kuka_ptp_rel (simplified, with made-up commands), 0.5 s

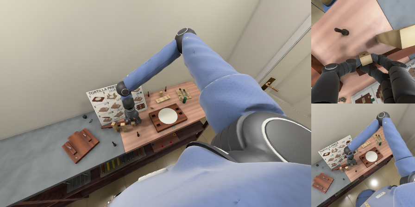R joints 93 30 -121 117 -63 -11 130, 604 -113 937, 0 0 -100, 72 70 0, 7, tips 0 -15 173, 15 27 179, -15 2 170. Torso joints 883. Base. Head -30 49. Camera 126 -44 1695, 57 -33 -76, -50 -87 0

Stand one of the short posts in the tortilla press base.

PTP_REL {A1 0.30, A2 0.80, A3 0.30, A4 0.21, A5 -0.13, A6 0.84, A7 -1.09}
GRIP(0.0)
SET_thumb({thumb_x 0.0, thumb_y 1.2, thumb_z -0.1})
SET_index({index_x 0.0, index_y -1.9, index_z -0.9})
SET_torso({t1 14.0})
